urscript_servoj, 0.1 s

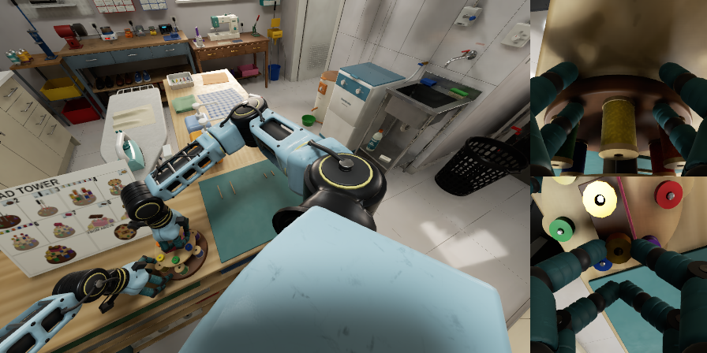R joints 81 37 -102 106 78 -76 125, 422 -109 133, 0 -1 -100, 59 -81 0, 14, tips 19 -15 130, 19 15 130, -19 6 128, -19 -5 127. L joints 76 18 -117 77 -81 40 47, 457 6 26, -3 -35 -94, 99 -10 0, 60, tips 19 38 131, 19 -38 131, -19 -38 131, -19 37 131. Torso joints 888. Base. Head -60 50. Camera 91 -66 684, 32 -55 -77, -86 -51 0
servoj([1.4160, 0.6378, -1.7780, 1.8496, 1.3639, -1.3272, 2.1868]) # right
rq_move(223) # right
set_thumb([0.019, -0.015, 0.130]) # right
set_index([0.019, 0.015, 0.130]) # right
set_middle([-0.019, 0.006, 0.128]) # right
set_ring([-0.019, -0.005, 0.127]) # right
servoj([1.3328, 0.3213, -2.0415, 1.3478, -1.4105, 0.7050, 0.8217]) # left
rq_move(119) # left
set_thumb([0.019, 0.038, 0.131]) # left
set_index([0.019, -0.038, 0.131]) # left
set_middle([-0.019, -0.038, 0.131]) # left
set_ring([-0.019, 0.037, 0.131]) # left
set_torso([0.888])
set_base([0.000, 0.000, 0.0000])
set_head([-1.0412, 0.8813])

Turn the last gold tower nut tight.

servoj([1.3884, 0.6206, -1.7458, 1.8459, 1.3516, -1.3489, 2.7091]) # right
rq_move(255) # right
set_thumb([0.019, -0.006, 0.126]) # right
set_index([0.019, 0.000, 0.124]) # right
set_middle([-0.019, -0.003, 0.123]) # right
set_ring([-0.019, 0.004, 0.123]) # right
servoj([1.3226, 0.3070, -2.0471, 1.3259, -1.4135, 0.7065, 0.8215]) # left
rq_move(118) # left
set_middle([-0.019, -0.041, 0.132]) # left
set_ring([-0.019, 0.045, 0.132]) # left
set_head([-1.0399, 0.8810])
